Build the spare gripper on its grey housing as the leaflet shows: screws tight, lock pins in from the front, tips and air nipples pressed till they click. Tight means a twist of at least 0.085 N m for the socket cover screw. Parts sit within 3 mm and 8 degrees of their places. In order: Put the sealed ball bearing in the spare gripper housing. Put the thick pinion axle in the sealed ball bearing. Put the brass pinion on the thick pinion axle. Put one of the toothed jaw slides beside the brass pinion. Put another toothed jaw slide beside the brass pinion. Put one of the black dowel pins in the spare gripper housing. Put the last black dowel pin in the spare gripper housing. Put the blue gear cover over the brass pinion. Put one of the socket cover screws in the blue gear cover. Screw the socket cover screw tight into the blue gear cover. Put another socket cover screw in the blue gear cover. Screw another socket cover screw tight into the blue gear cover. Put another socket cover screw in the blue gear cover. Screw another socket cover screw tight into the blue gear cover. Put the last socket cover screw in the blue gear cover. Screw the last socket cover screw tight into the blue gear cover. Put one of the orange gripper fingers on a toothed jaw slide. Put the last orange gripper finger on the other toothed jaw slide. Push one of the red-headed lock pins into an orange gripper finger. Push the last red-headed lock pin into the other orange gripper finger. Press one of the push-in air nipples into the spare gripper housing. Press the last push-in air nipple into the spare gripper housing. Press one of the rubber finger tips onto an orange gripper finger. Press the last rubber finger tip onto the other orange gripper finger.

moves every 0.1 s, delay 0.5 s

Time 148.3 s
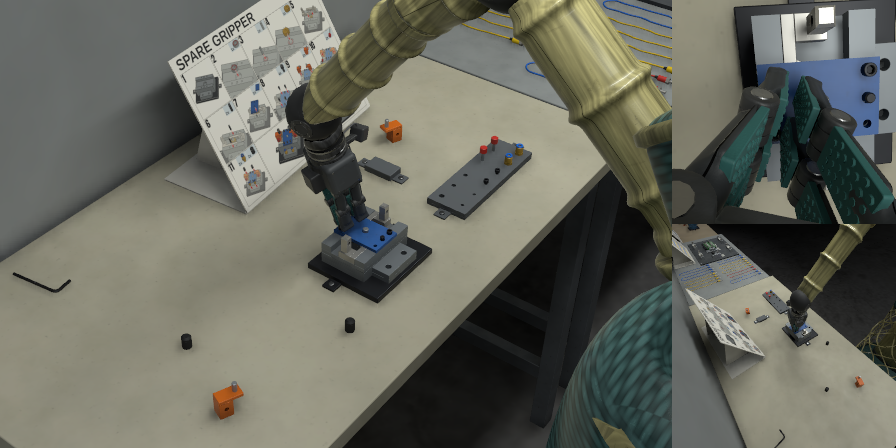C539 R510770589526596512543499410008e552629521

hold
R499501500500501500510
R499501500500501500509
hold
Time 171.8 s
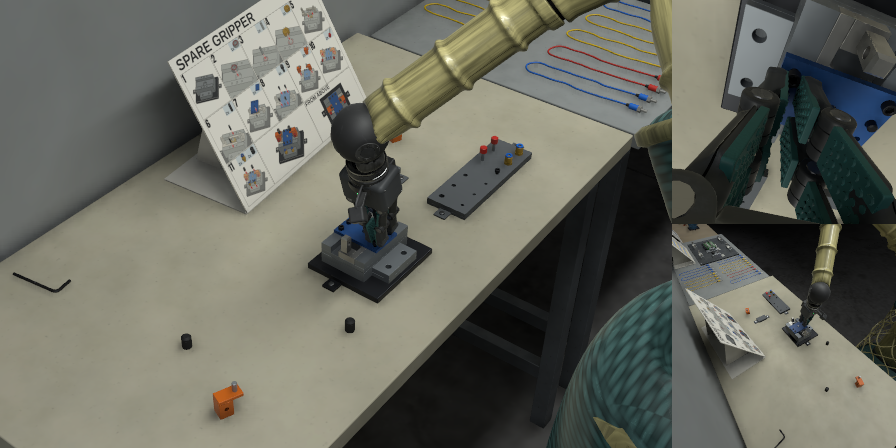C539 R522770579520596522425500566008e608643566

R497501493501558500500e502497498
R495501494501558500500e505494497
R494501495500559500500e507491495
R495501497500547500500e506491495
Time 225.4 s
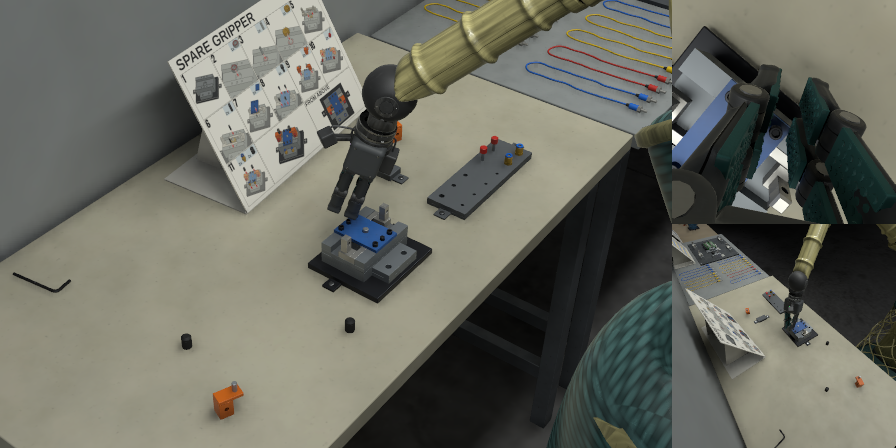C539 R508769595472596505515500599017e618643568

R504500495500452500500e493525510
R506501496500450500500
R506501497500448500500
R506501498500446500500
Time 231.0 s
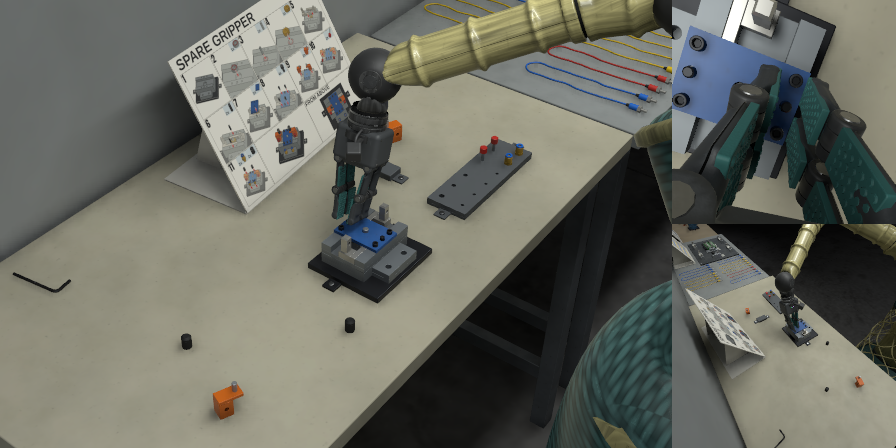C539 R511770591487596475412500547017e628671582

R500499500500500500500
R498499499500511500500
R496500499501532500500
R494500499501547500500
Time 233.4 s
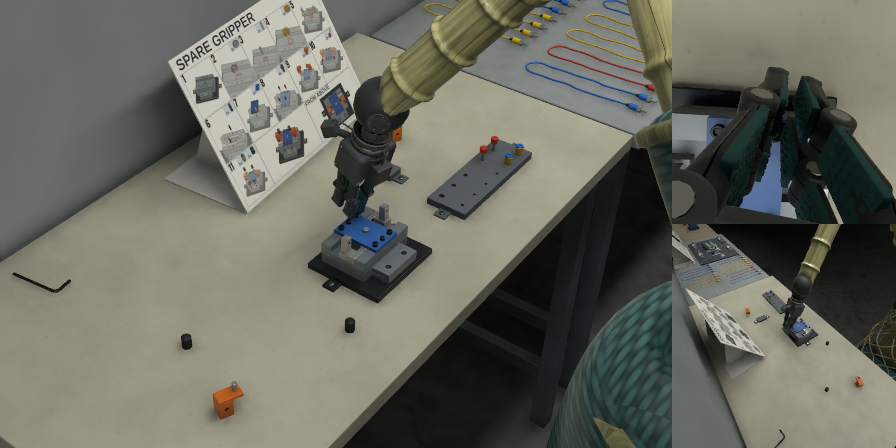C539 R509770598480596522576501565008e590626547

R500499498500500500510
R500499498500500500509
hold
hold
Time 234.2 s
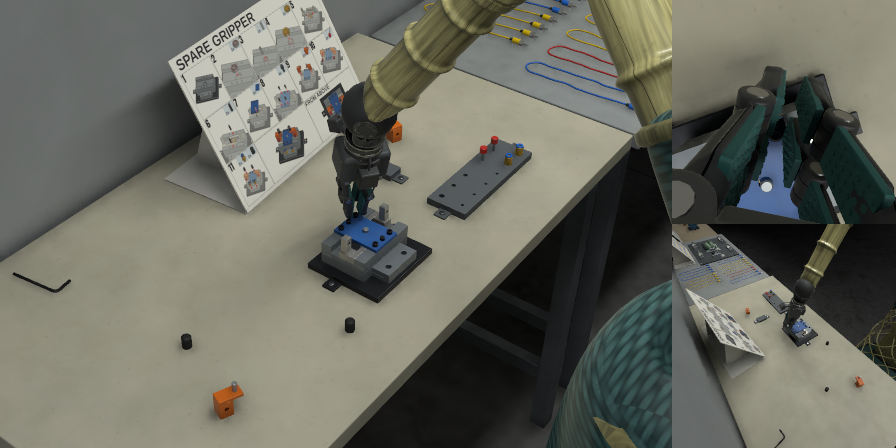C539 R511770599491595529596500529011e577623536

R496499495499459500500
R496501495499459500500e563539548
R498501495500459501500e558545544
R499500495500458501500e553549539
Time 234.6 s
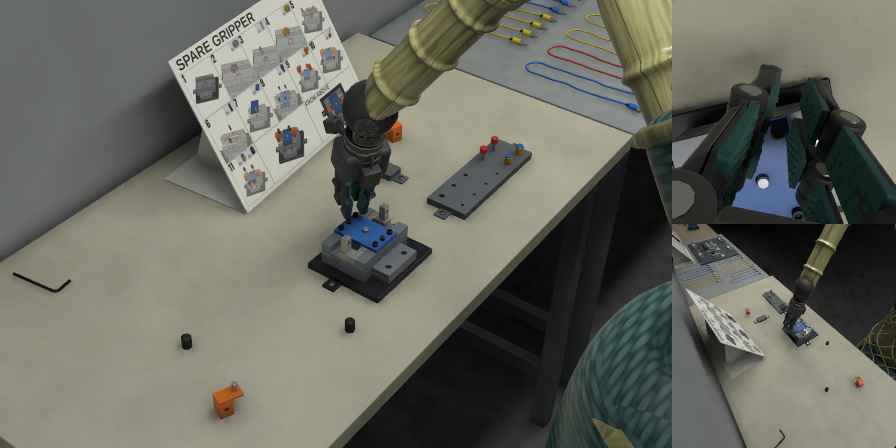C539 R510770598489596527592499539017e584624542

R499499494500457500500
R499501494499457500500
R500502494499456500500
R502502494499456501500
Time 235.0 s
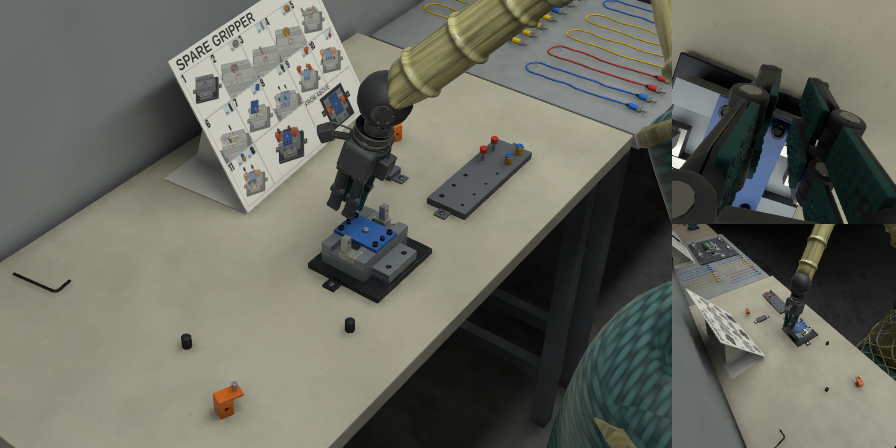C539 R508769596475596513545500589017e609635561

R503501494500455501500e506532514
R504500494500453500500e498527511
R504500495500452500500e491523509
R505500496500450500500e487517506
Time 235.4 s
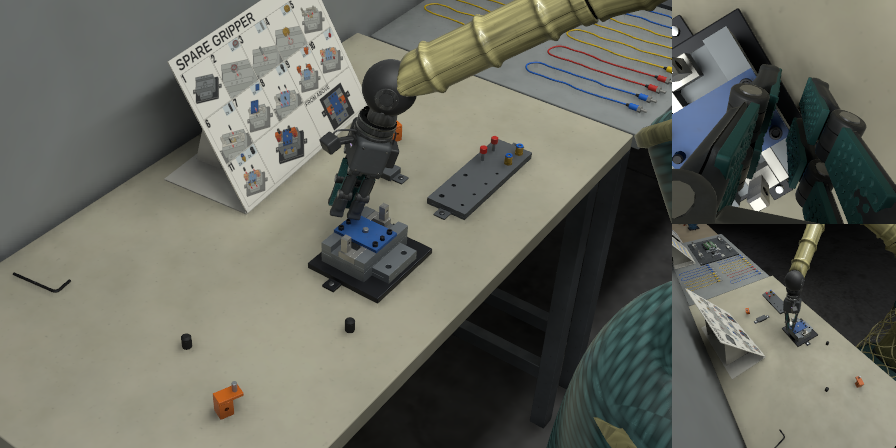C539 R508769594472596495482500598017e627656575

R506501497500449500500e482513504
R506501498500448500500e479511503
R505501499500456499483e481507502
R503501500500476499500e488503501
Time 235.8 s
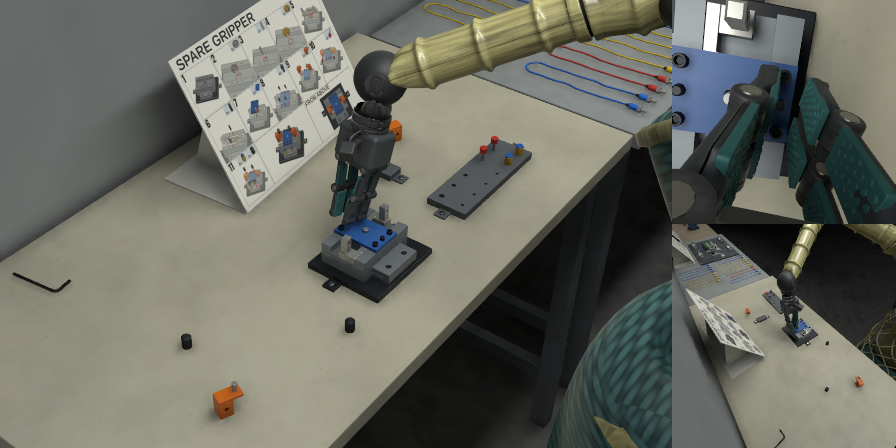C539 R510770592482596478423500564017e629670582

R501500500500493500500
hold
R499501499500509500500
R496501499500531500500
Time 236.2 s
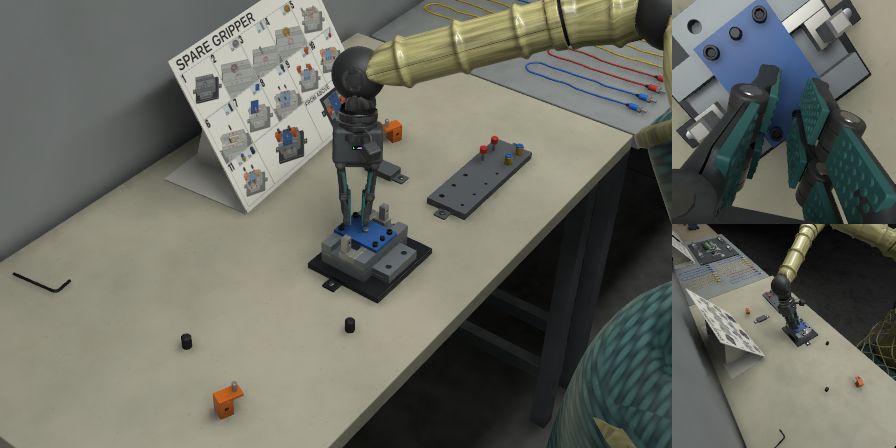C539 R513770591502596471400500492017e623676584

R493501499500548500500
R493501501500552499500e518491497
R493501502500552499500e517489496
R494501503500551500500
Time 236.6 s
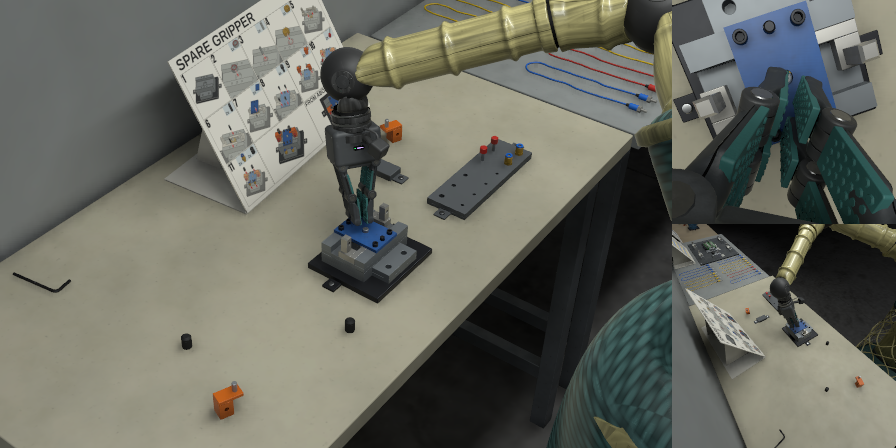C539 R514770591509596472405500470008e620677584

R495501504500549500500
R496501505499547499500
R497501505499545499500e495471488
R498501505500544500500e489466484
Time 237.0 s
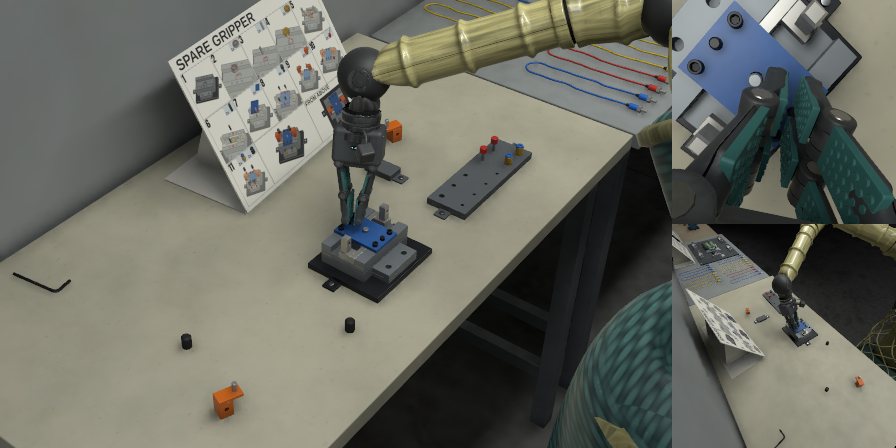C539 R511770591491596472404500529008e626674583

R499501505500543500500e479461480
R500501505499542499500
R501501503499528499500
hold
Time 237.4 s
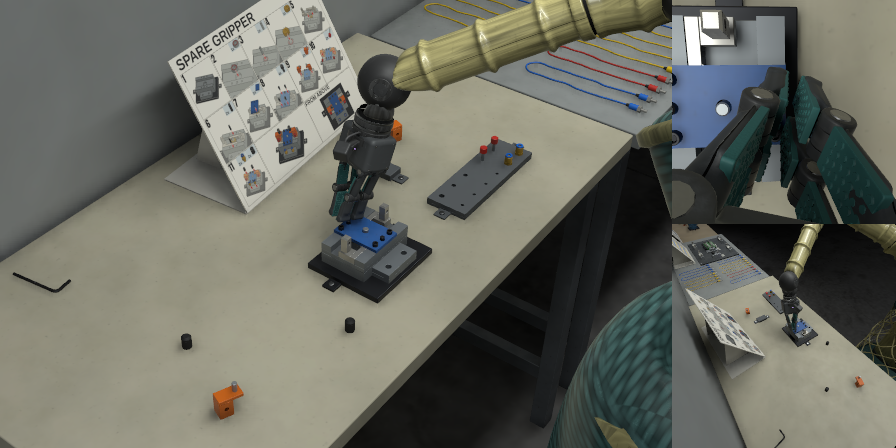C539 R509770593475596486450500586008e630664580

R501500499500502499500
hold
R501500499500500499510
R501500499500500499509
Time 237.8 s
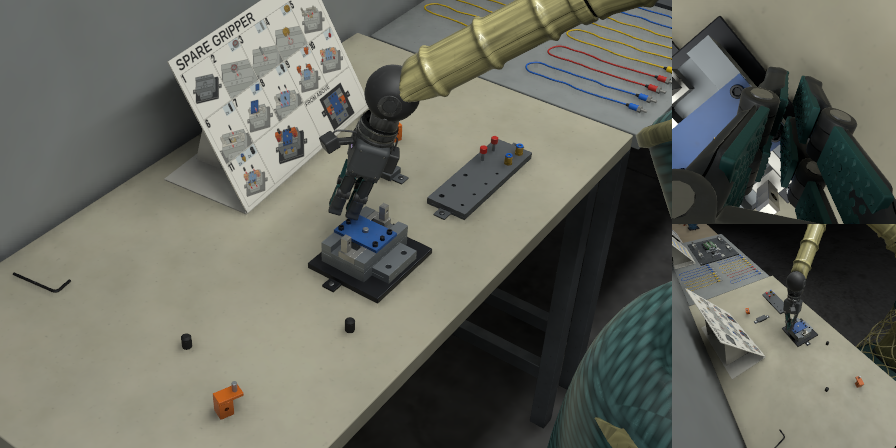C539 R508770595470595502505500600008e622648571

hold
hold
R499500499500499500500
R499500497500485500500
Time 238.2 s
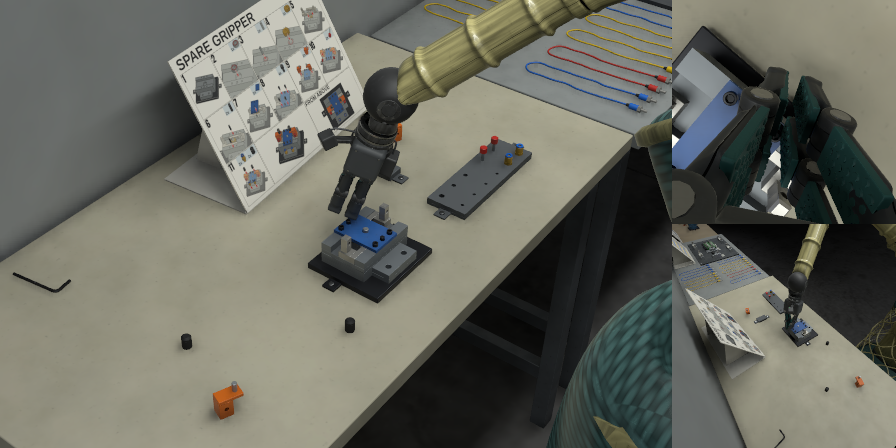C539 R508770596471595507522500597008e619645569

R499499495500468500500
R500499495499460500500e529543524
R501500495499458500500e522544522
R501500494500457501500
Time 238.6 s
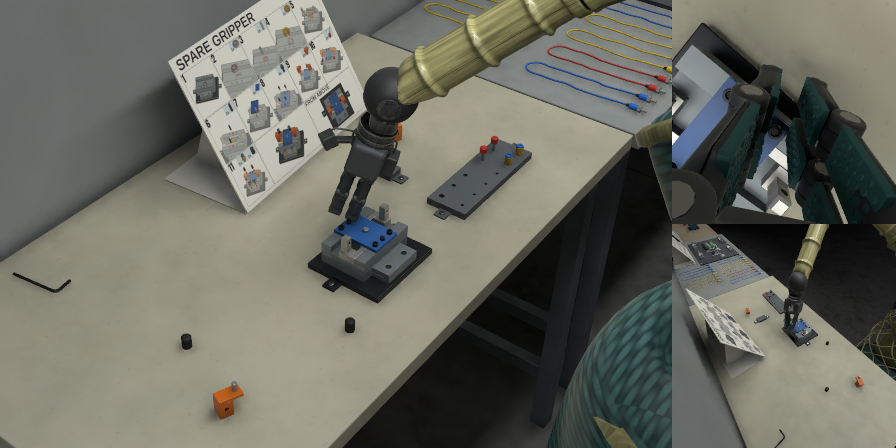C539 R509770596472596507522500597016e619644569

R502499493500455501500
R504499495500454500500
R505500496500452500500e491522508
R505501496500450500500e486520507
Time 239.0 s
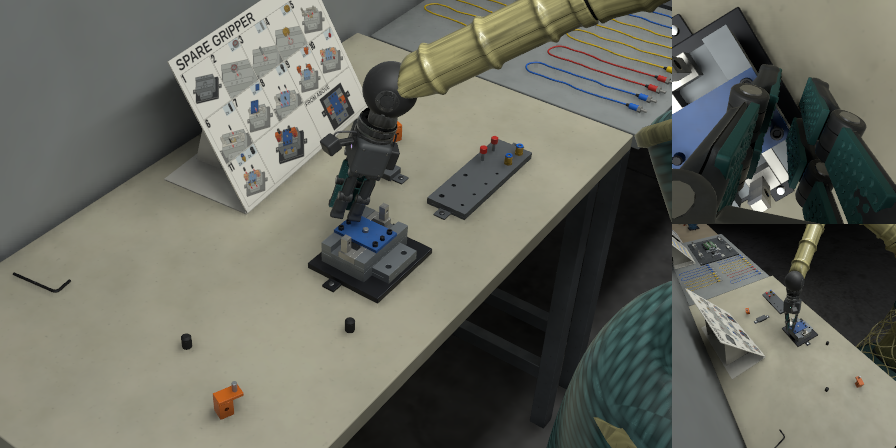C539 R508770594472596498491500600017e627656576

R506501497499448500500e482515505
R506501498500447500500e479510503
R505501499500455500483e481507502
R502500500500476499500
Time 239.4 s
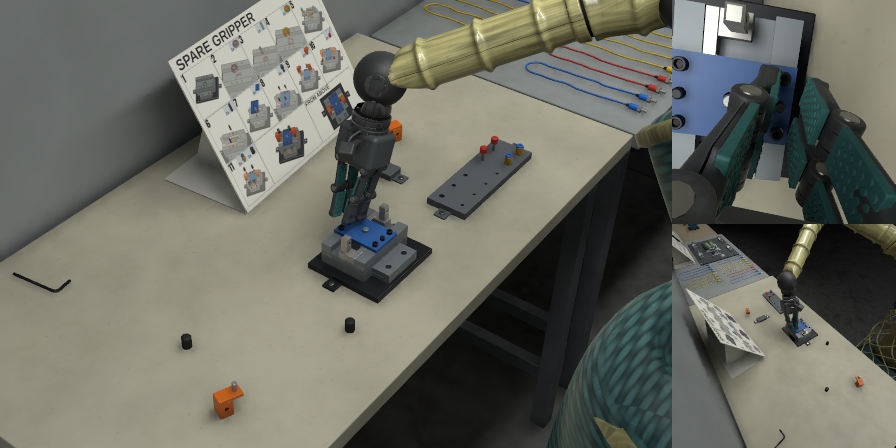C539 R510770592481596478424500565017e629670582

R501501500500493499500
hold
R499501499500509500500
R496501499501531500500
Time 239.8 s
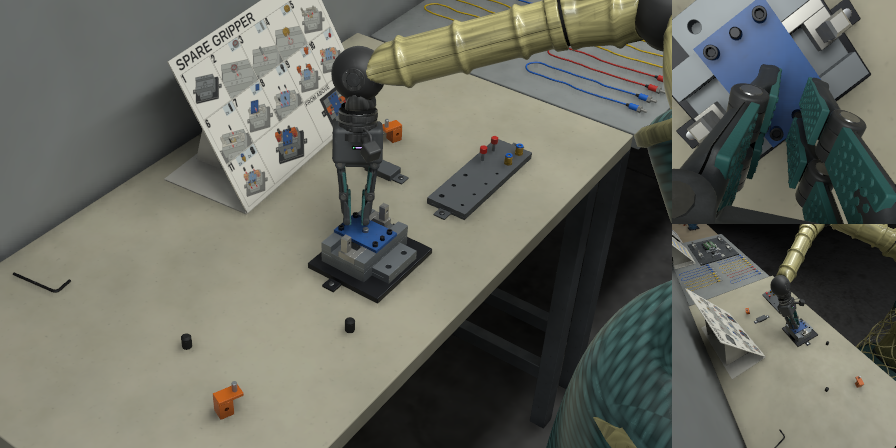C539 R513770591502596471400500492017e623677584

R493501499501548500500e519493498
R493501501500552500500e520491497
R494501502500552500500e518488496
R494501503500551499500e514484494
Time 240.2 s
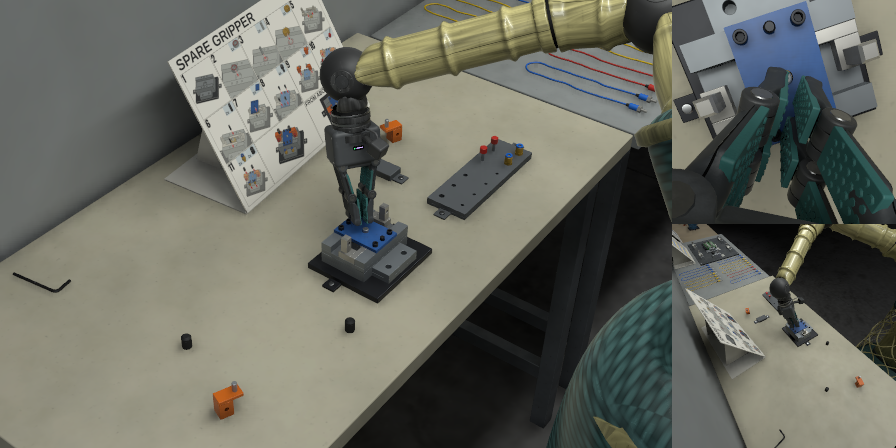C539 R514770591509596472405500470008e620677584

R495501504499549499500
R496501505499547500500
R497501505500545500500
R498501505500544499500e488465485
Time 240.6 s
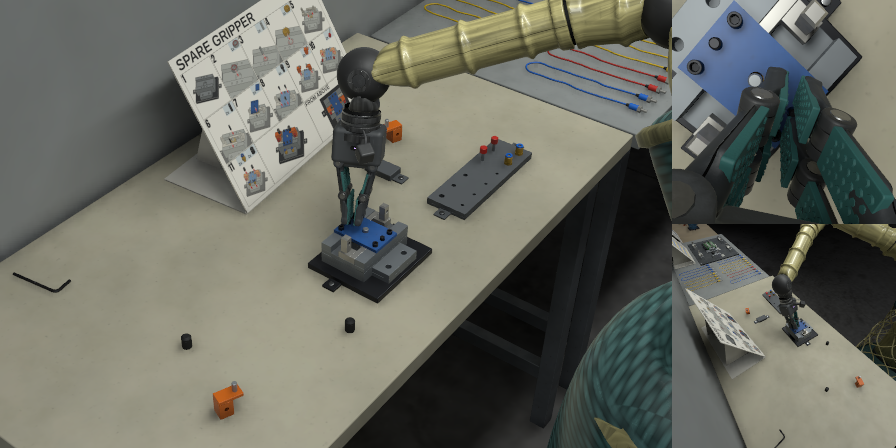C539 R511770591491596473405500530008e626674583

R499501505500543499500
R500501505499541499510
R501500503499528499509
R501500501500511499500
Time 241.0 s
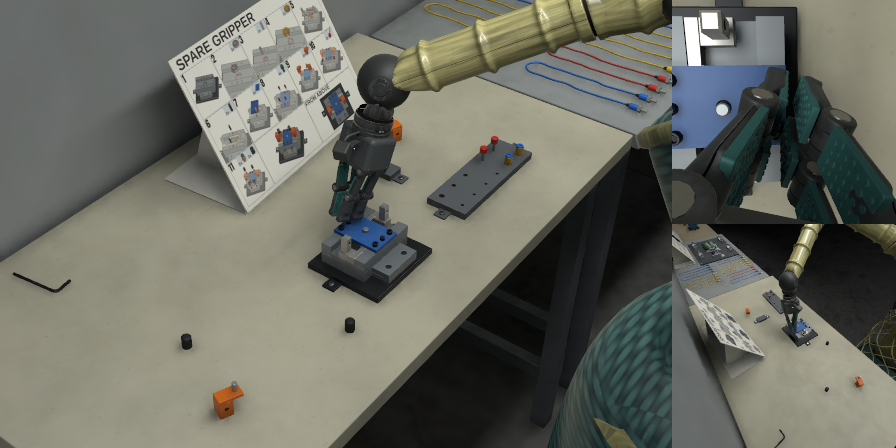C539 R509770593476596483443500582008e630666580

hold
R500500499500499500500
R499500497500486500500
R499499494500469500500e526535521
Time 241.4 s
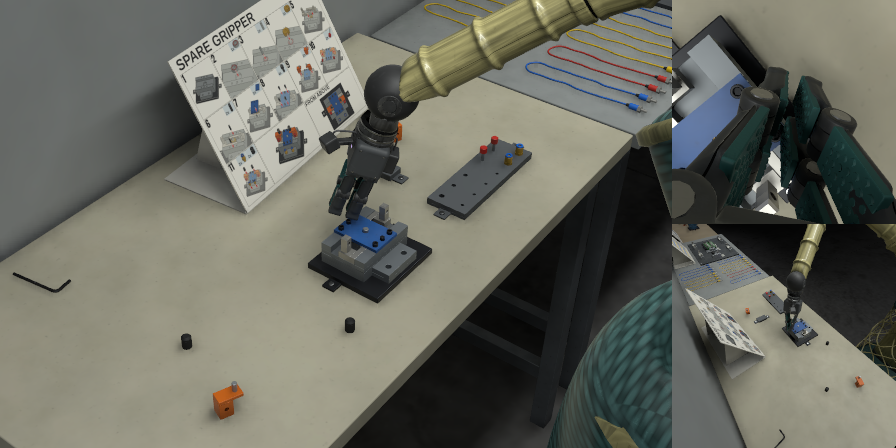C539 R508771595470595504512500599008e622649572

R500499495500460500500e527543523
R501500496500457500500e520541520
R501500494500456500500e511536516
R502499493500455500500e504530512
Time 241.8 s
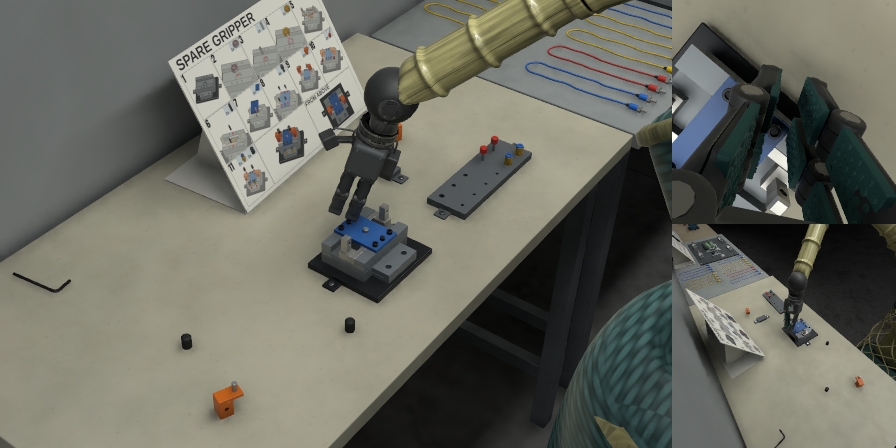C539 R509771596471596506521500598016e620646570

R504499494499454500500e497526510
R505500496499452500500e491521508
R505501497500450500500e485516506
R506501497500448500500e481513504
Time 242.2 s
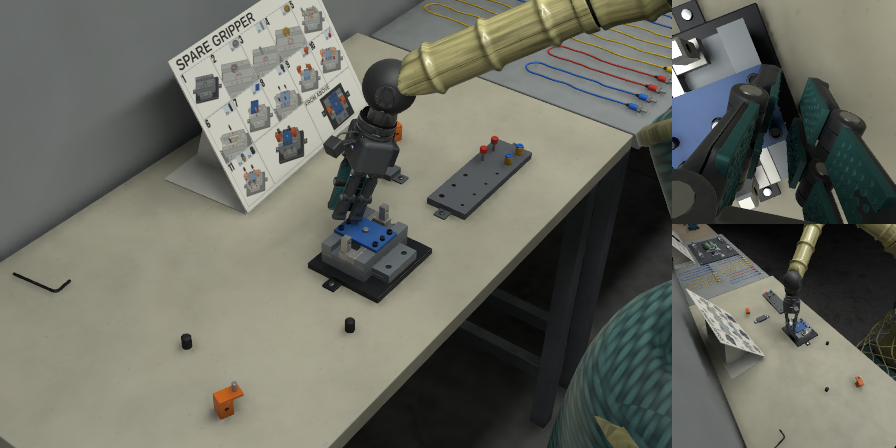C539 R509770594473596491467500594017e629662578

R506501498500447500500e479511503
R505501499500455500483e482508502
R503501500500476500500
R501501499500493499500
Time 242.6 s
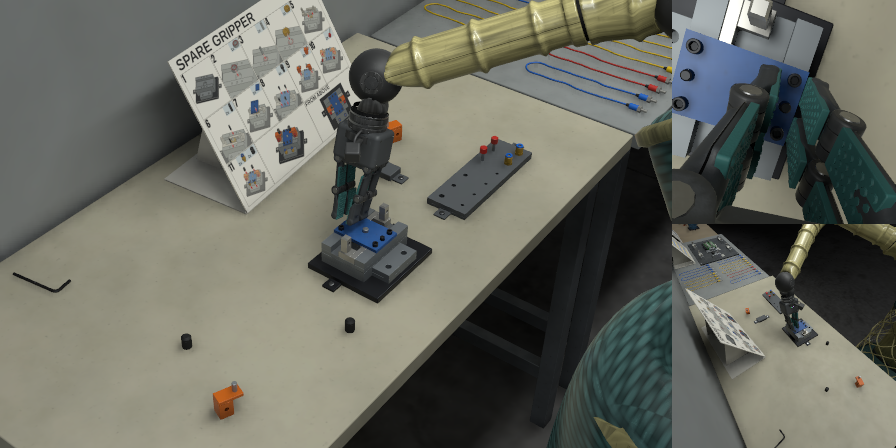C539 R510770592484596476418500558017e629673583

hold
R499500499500509500500
R496500499500531500500
R494500499500548500500
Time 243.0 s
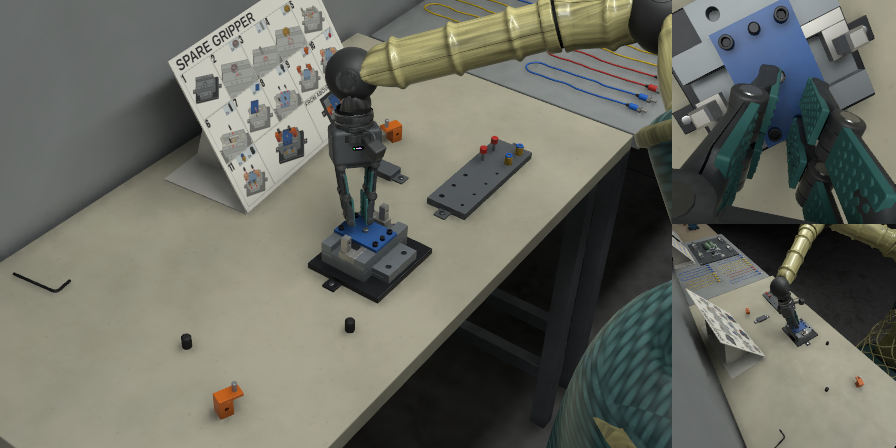C539 R513770591507596472403500476016e621678584

R493500500501553500500e520490497
R493500502500552499500e518489496
R494500503499550499500e513484494
R495500504500549500500e509479492
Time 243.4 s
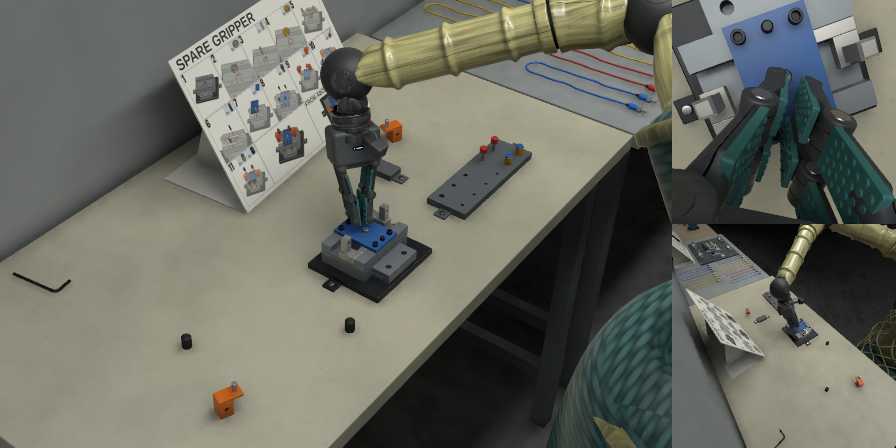C539 R513770591509596472404500472008e621678584

R496500504500546500500e503474490
R497500504500544499500e495470488
R498500505500544499500
R499500505499543499500
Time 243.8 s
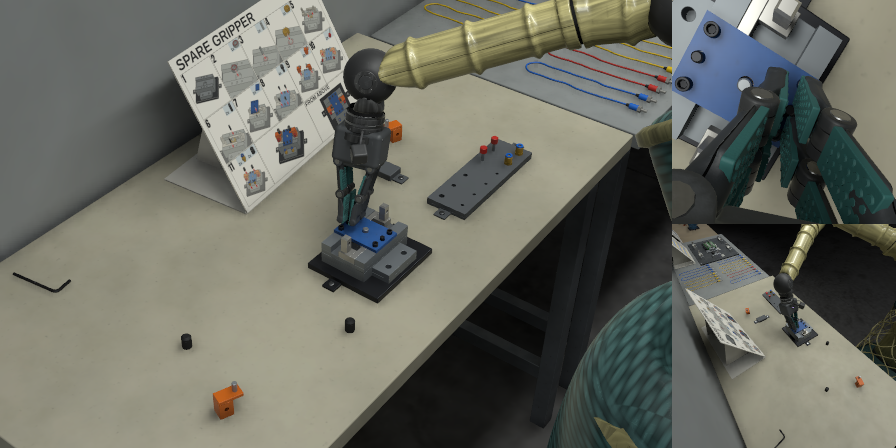C539 R510771591486596475412500548008e628674583

R500500505499542499500e473459477
R500500503500528499500
R500500501500511499500
hold
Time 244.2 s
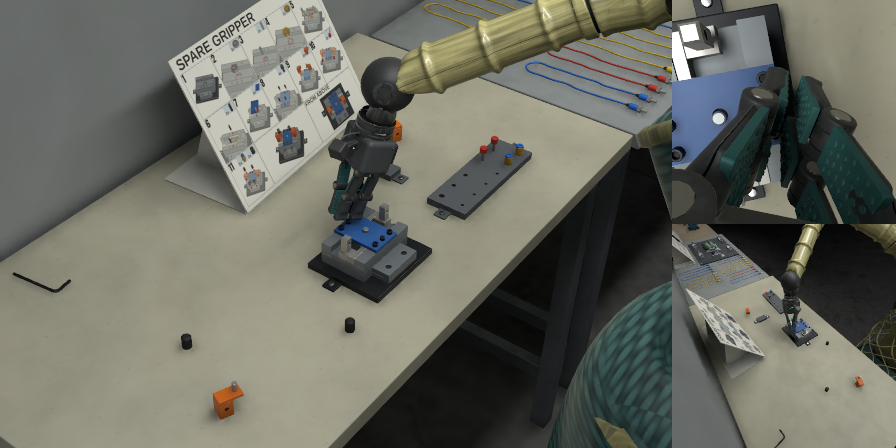C539 R509771593472596490465499594008e630663579

R501500499500500500500
hold
R501500499500500500510
R500500499500500500509
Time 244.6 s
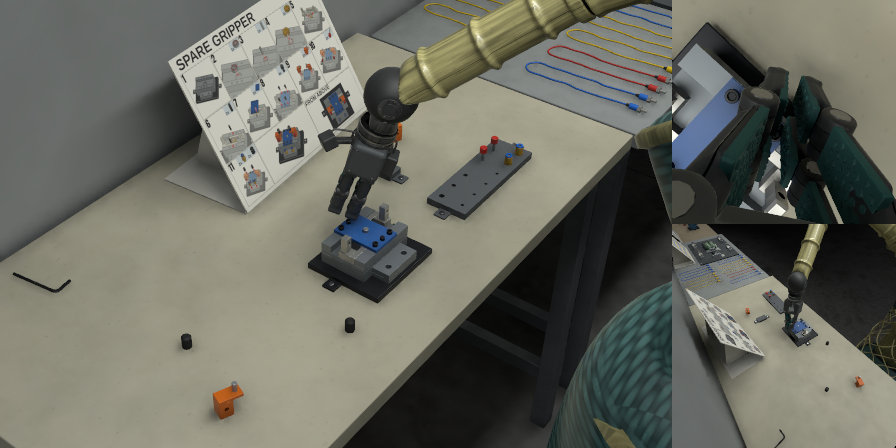C539 R508771596471596506520500598008e621648571

hold
hold
R500500499500498500500
R499499497500485500500
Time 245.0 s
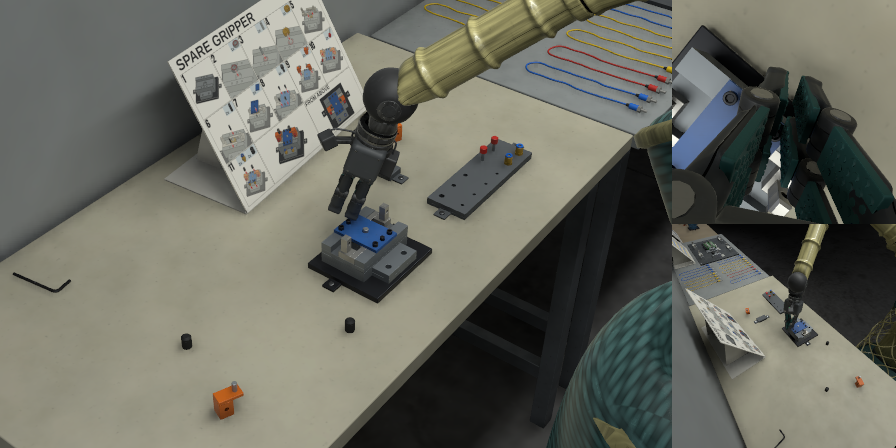C539 R508771596471596507522500597008e620647570

R499499495500469500500
R500499495500460500500
R501499495500457500500e520541520
R502500494499456500500e512538517
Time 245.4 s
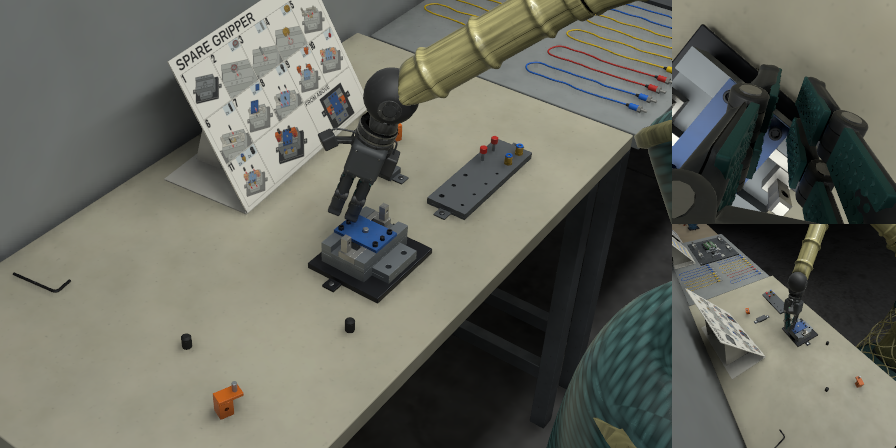C539 R509771596471596507523500597017e620646570

R503500494499455500500e503531513
R503500495500454500500e496525510
R504500496500452500500e490519507
R505500496500450500500e484517506
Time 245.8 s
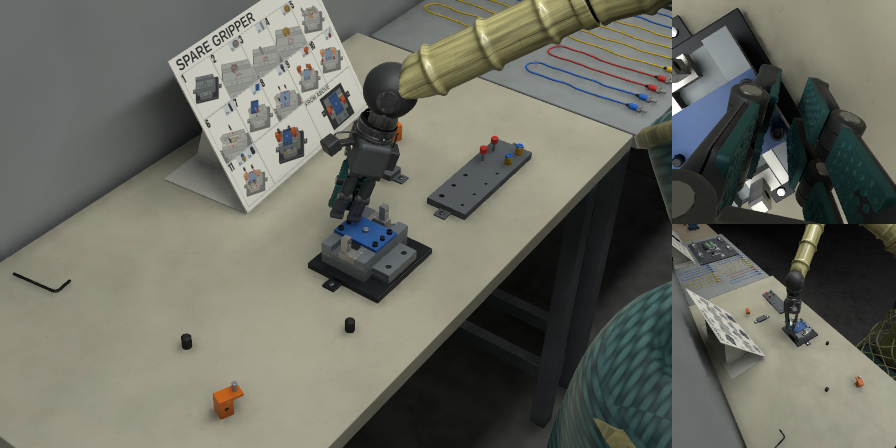C539 R508770594472596496483499599017e628657576

R506500496500448500500e482513504
R507501498500446500500e479510503
R506502500500455500483e481507502
R502501500500476500500
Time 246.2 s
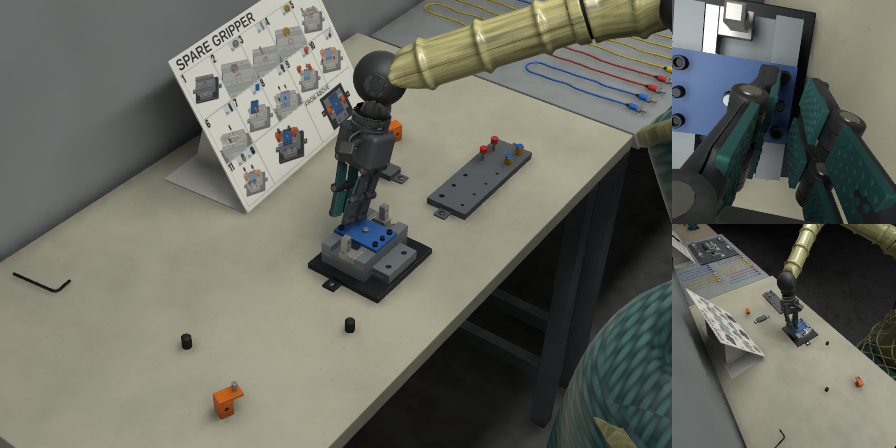C539 R510770592480596480430500571017e630671582

R500501499500493499500
hold
R499500499500509500500
R496500499500530500500
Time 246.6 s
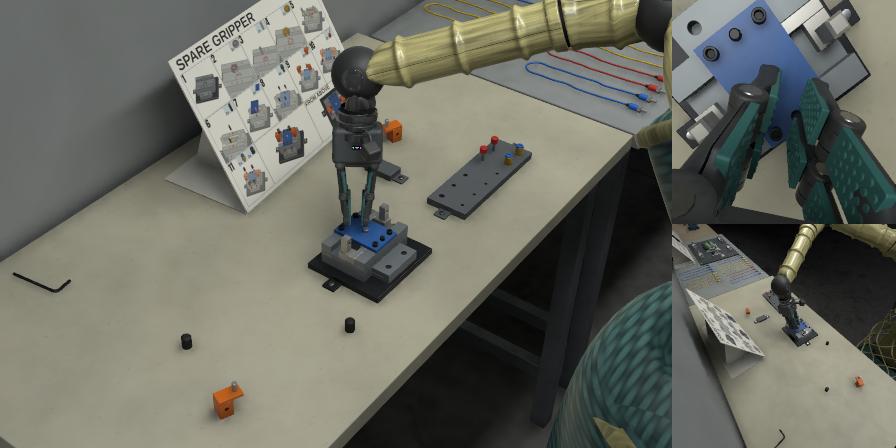C539 R513770591503596471400500491017e623677584

R494500499500547500500e519495499
R493500500500551500500e520493498
R494500502500551500500e518488496
R494500503500550499500e514484494
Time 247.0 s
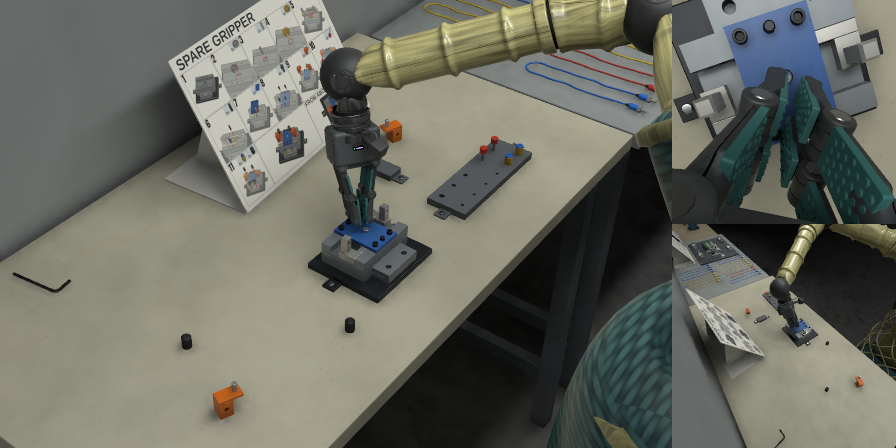C539 R514770591509596472405501470008e620678584

R495500503500548499500e508481493
R496500504500546499500
R497500504500545500500
R498500505500543500500
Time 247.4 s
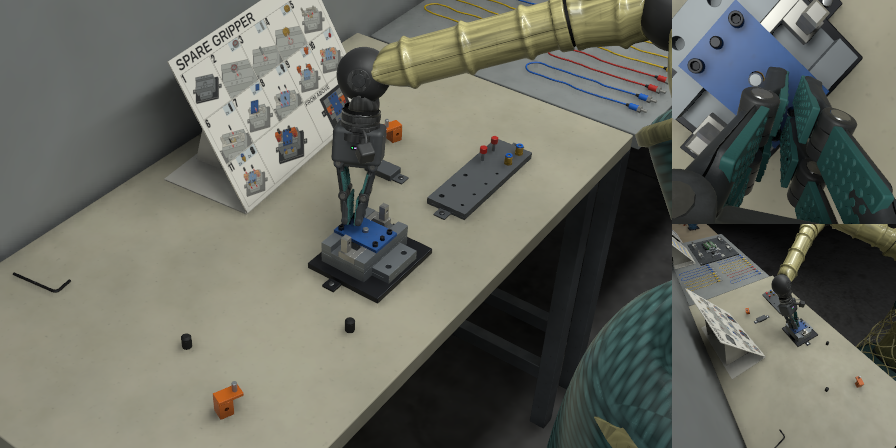C539 R511770591491596472404500529008e627676584

R499500505499543499500e482464483
R500500505499542499510e474460479
R500500503500529499509e477469482
R500500501500512499500
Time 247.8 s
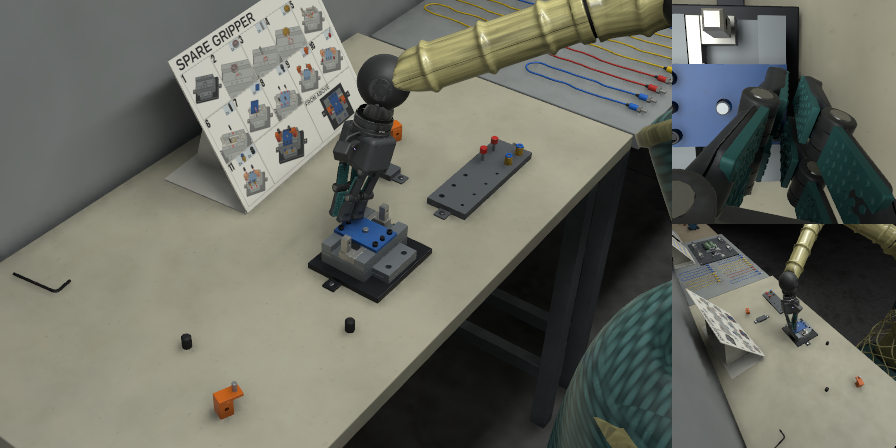C539 R509771593475596485449500586008e631667581

hold
hold
R499500497500488500500
R499500494500470500500
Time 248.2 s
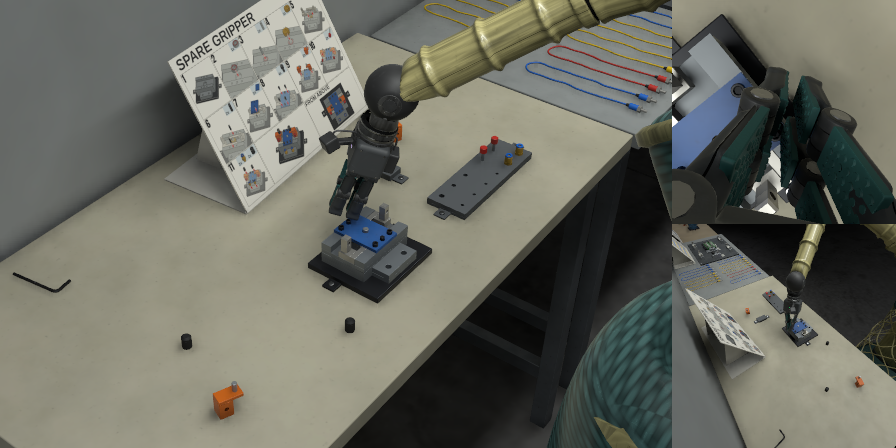C539 R508771595470595503511500599008e624651573

R501500495500460500500
R501500496500457500500
R501500494500456500500e512537516
R502499493500456500500e505532513
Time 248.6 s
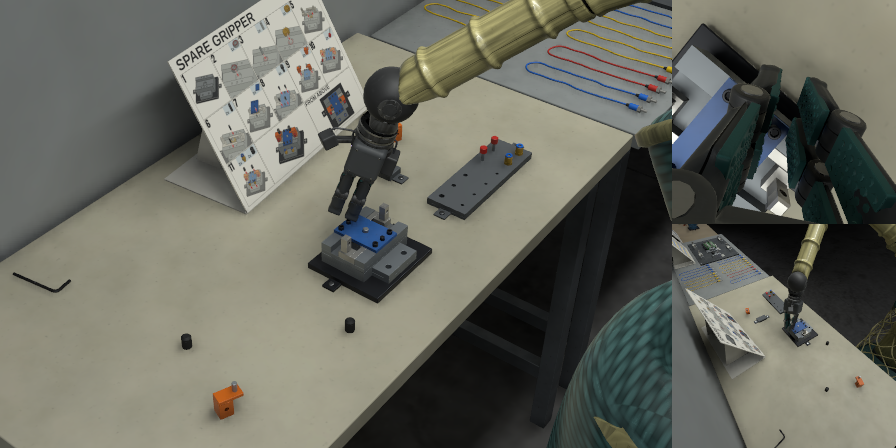C539 R509770596472596506522500598016e622648571

R504499495500454500500e498526510
R505500496500453500500
R505501496499451500500
R505500497499450500500
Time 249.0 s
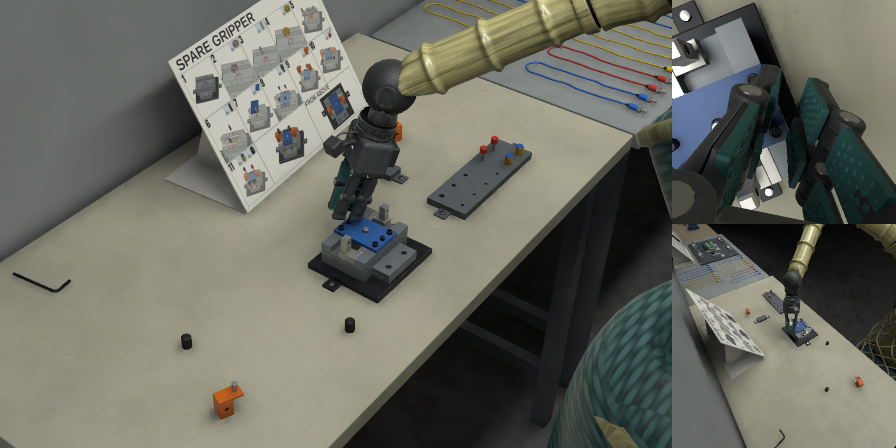C539 R509770594472596493476500597017e630662578

R506501498500448500500e480511503
R506501499500452500483e481508502
R504501500500471500500e488504501
Re495502501
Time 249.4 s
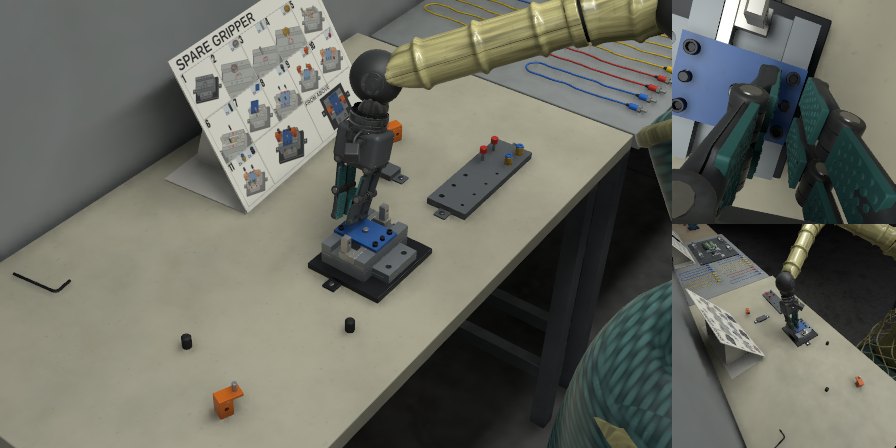C539 R511770592485596476415500552017e629673583

hold
R499501499500505499500
R496501499500526499500
R494501499501546500500e518495499
